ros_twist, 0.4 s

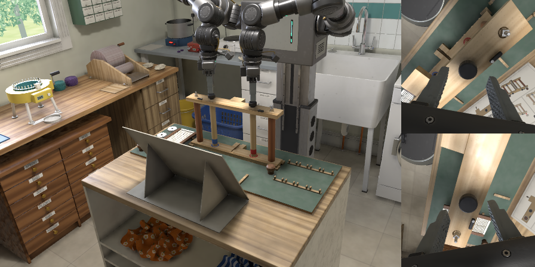R 511 -96 297, 0 0 -100, 86 52 0, 56. L 509 95 297, 1 -1 -100, 85 53 0, 56. Base. Camera 1664 754 826, -69 -56 -46, -59 80 -8

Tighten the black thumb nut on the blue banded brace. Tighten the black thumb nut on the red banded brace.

right_twist: {linear: {x: 0.001, y: 0.002, z: -0.027}, angular: {x: 0.00, y: 0.00, z: 0.41}}
right_gripper: {position: 0.056}
left_twist: {linear: {x: 0.002, y: -0.002, z: -0.027}, angular: {x: 0.01, y: 0.01, z: 0.45}}
left_gripper: {position: 0.056}
cmd_vel: {linear: {x: 0.000, y: 0.000}, angular: {z: 0.000}}
